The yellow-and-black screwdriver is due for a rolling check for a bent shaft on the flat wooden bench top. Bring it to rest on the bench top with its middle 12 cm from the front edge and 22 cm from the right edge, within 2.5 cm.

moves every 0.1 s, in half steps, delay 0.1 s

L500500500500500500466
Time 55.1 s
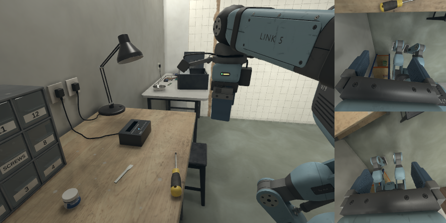C522 R574549462500600500539500592094e633516542 L537537349500600500539500592094e566507254

L494508500500506500500
L486522502500514500500
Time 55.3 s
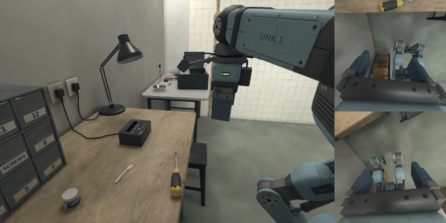C522 R574549462500600500539500592094e633516542 L536539349500600500542500591061e566507254

L478538502500524500500
L469548502500532500500
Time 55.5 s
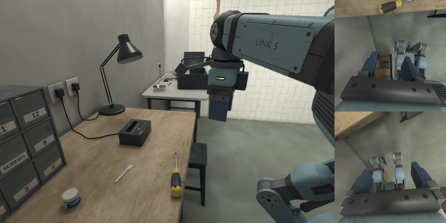C522 R574549462500600500539500592094e633516542 L534543349500600500552500586060e565508255

L465554501500536500500
L466554503500538500500
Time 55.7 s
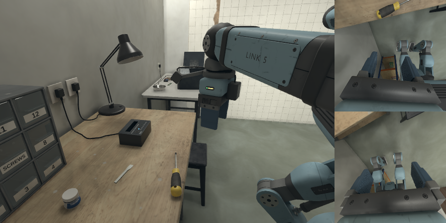C522 R574549462500600500539500592094e633516542 L531548349500600500561500580060e564511255

L468554503500538500500
L468554503501538502500e490510509
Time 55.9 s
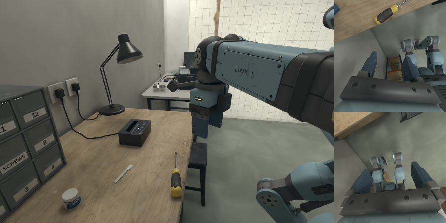C522 R574549462500600500539500592094e633516542 L527554350501600500572500570060e562513256

L468554503501536502500e490508509
L468554503500536500500e487512512
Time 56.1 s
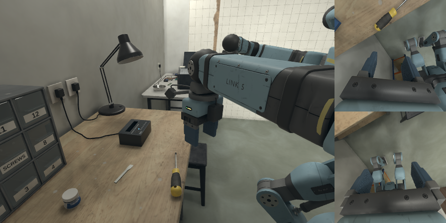C522 R574549462500600500539500592094e633516542 L523560350500600500581500559060e561513257

L468556503500538500500e487514512
L469558502500538500500
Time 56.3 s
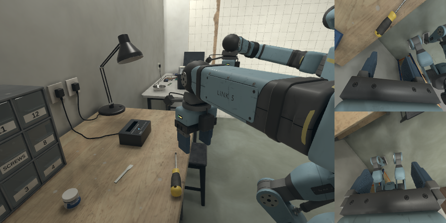C522 R574549462500600500539500592094e633516542 L520567350500600500589500546060e560515259

L469556502500536500500
L469556502500536500500
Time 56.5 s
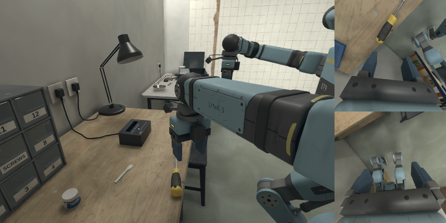C522 R574549462500600500539500592094e633516542 L515575351501600500596500530060e558517260

L471556502501538502500
L475558501501538502500
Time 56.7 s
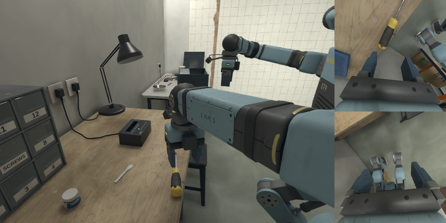C522 R574549462500600500539500592094e633516542 L512581351500600500599500515060e556519262

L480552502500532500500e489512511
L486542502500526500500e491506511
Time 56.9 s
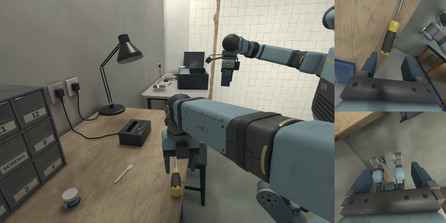C522 R574549462500600500539500592094e633516542 L510586351500600500600500506060e555521263

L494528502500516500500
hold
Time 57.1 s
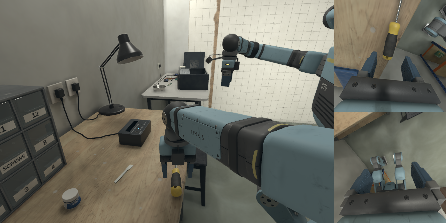C522 R574549462500600500539500592094e633516542 L510589351500600500600500498060e554521264

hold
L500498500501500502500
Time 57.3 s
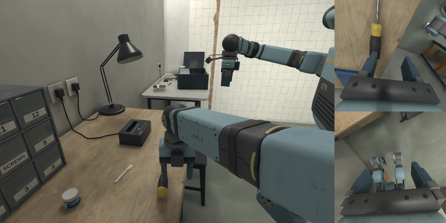C522 R574549462500600500539500592094e633516542 L510589351500600500600500498060e554521264

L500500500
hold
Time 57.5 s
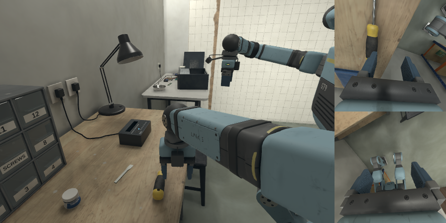C522 R574549462500600500539500592094e633516542 L510589351500600500600500498060e554521264

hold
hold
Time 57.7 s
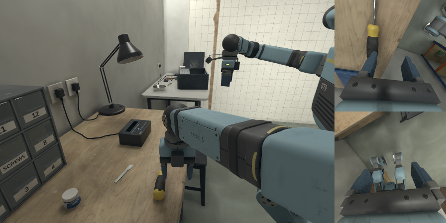C522 R574549462500600500539500592094e633516542 L510589351500600500600500498060e554521264

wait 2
L482496501
L464496504
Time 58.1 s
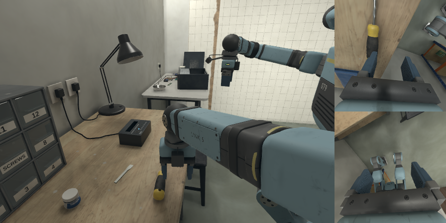C522 R574549462500600500539500592094e633516542 L508589351500600500600500498060e554521265

L450510506499502498500
L443528505499504498500
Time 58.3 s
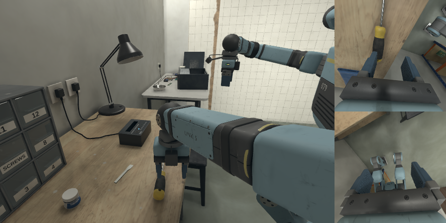C522 R574549462500600500539500592094e633516542 L501591352501600500600499497060e552522268

L462544504500504500500e482510526
L484554500e490510515
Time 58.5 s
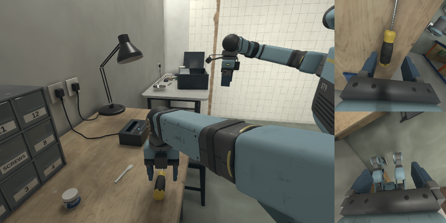C522 R574549462500600500539500592094e633516542 L497596352501600500600499496060e550523271

L496544499
L500530500
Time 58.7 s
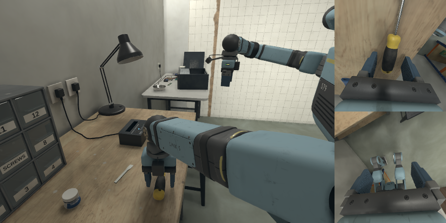C522 R574549462500600500539500592094e633516542 L497600352501600500600499496060e549524272

hold
L500504500
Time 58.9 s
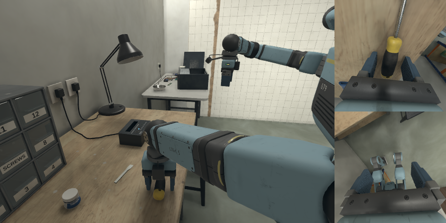C522 R574549462500600500539500592094e633516542 L497602352501600500600499496060e549525272

L500500500
L500500500500500500460
L500500500500500500460
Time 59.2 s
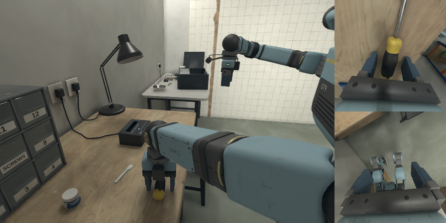C522 R574549462500600500539500592094e633516542 L497602352501600500600499496060e549525272

L500500500500500500460
L500500500500500500460
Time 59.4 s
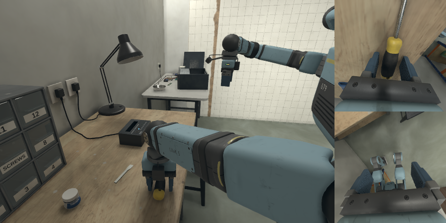C522 R574549462500600500539500592094e633516542 L497602352500600500600499496033e549525272

L500500500500500500467
hold
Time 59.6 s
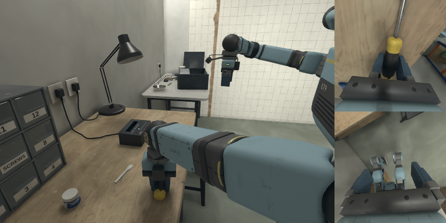C522 R574549462500600500539500592094e633516542 L497602352501600500600499496032e549525272

L501488502
L501470504
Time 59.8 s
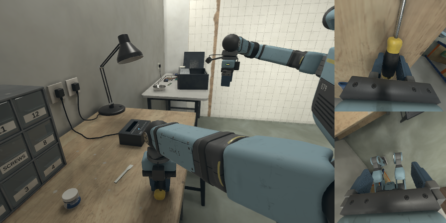C522 R574549462500600500539500592094e633516542 L497600352501600500600499496032e549525272

L501456512
L503454526
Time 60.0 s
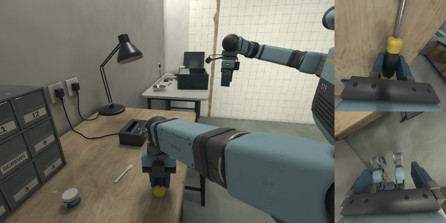C522 R574549462500600500539500592094e633516542 L497596353500600500600500496032e549524272

L502466529
L500486516
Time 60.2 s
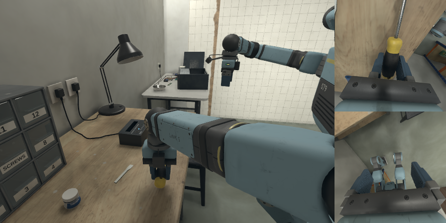C522 R574549462500600500539500592094e633516542 L498592357500600500600500496032e548522274

hold
hold
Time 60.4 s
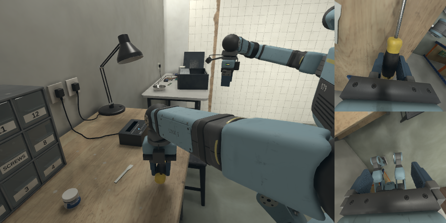C522 R574549462500600500539500592094e633516542 L498592357500600500600499496032e548522274

hold
L502498529
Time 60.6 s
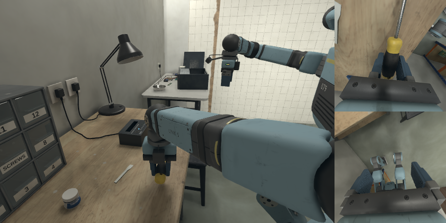C522 R574549462500600500539500592094e633516542 L498592357500600500600499496032e548522274

L505496561e477492544
L507496583e470488562
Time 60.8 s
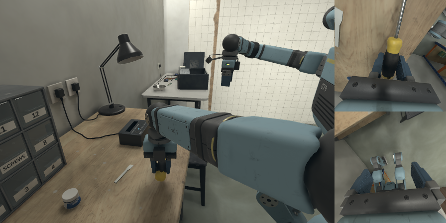C522 R574549462500600500539500592094e633516542 L498592364501600500600499496032e545522279

L507496593e468494571
L509498599e468500579
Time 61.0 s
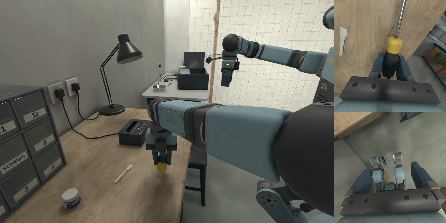C522 R574549462500600500539500592094e633516542 L499591374501600499600499496032e541521287

L507500600e471500583
L507500600e476500584
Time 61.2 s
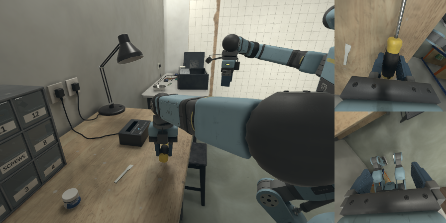C522 R574549462500600500539500592094e633516542 L500591388501600499600499496032e538521297

L509500599e479502587
L509504599e484506583
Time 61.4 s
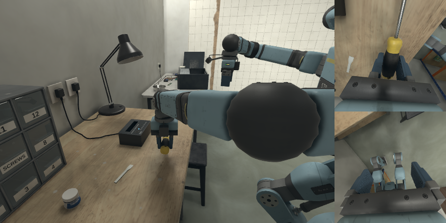C522 R574549462500600500539500592094e633516542 L501591397501600499600499496032e536521306

L507504600e486508591
L507506600e490510592
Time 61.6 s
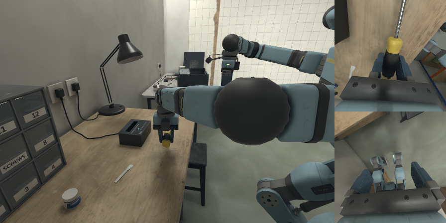C522 R574549462500600500539500592094e633516542 L501592408501600499600499496032e534522317

L509510599e496510590
L508516597e500516591
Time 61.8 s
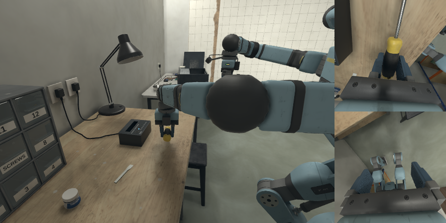C522 R574549462500600500539500592094e633516542 L502593419501600499600499496032e534523327

L507520593e504520590
L507526577e507520577
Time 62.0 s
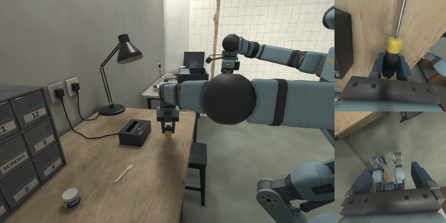C522 R574549462500600500539500592094e633516542 L504596432501600499600499496032e534525338

L504530559
L501528535
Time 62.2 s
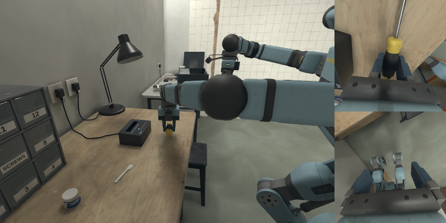C522 R574549462500600500539500592094e633516542 L504600438501600499600499496032e535528345

L502522516
L501512504
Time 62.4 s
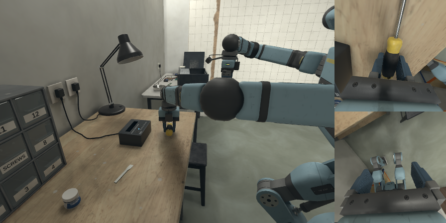C522 R574549462500600500539500592094e633516542 L504602439501600499600499496032e535530347

hold
hold
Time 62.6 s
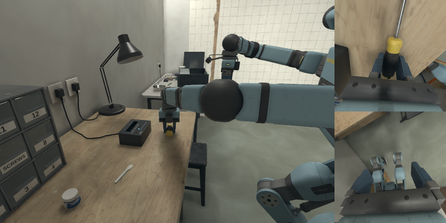C522 R574549462500600500539500592094e633516542 L504602439501600500600499496032e535530347

hold
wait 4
L499502498500500500527
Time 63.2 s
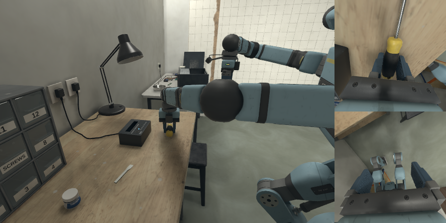C522 R574549462500600500539500592094e633516542 L504602439500600500600499496032e535530347

hold
hold
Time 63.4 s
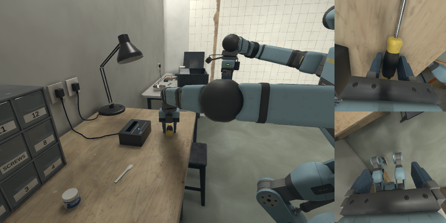C522 R574549462500600500539500592094e633516542 L504602438500600500600499496059e535530347

hold
L500488500
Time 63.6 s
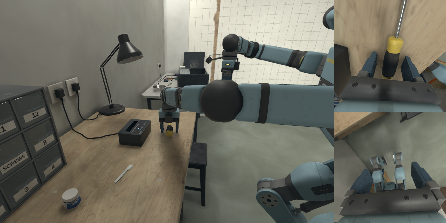C522 R574549462500600500539500592094e633516542 L504602438500600500600499496059e535530347

L500470500
L501450496
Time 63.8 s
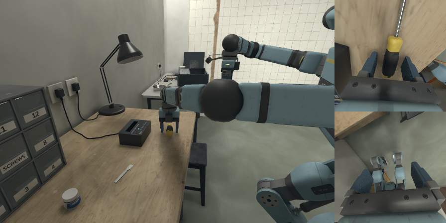C522 R574549462500600500539500592094e633516542 L504599438501600500600499496059e535529346

L506432490e498460480
L511424480500500500534e498448471
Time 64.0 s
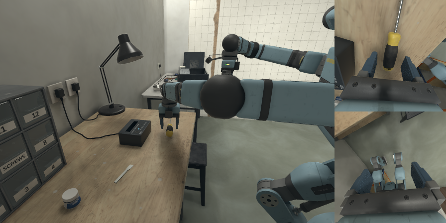C522 R574549462500600500539500592094e633516542 L504592437500600500600500496059e535525344

L516424469
L518438462
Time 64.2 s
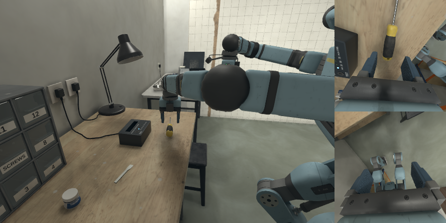C522 R574549462500600500539500592094e633516542 L506583434500600500600500496076e535519340

L518458462
L513478472
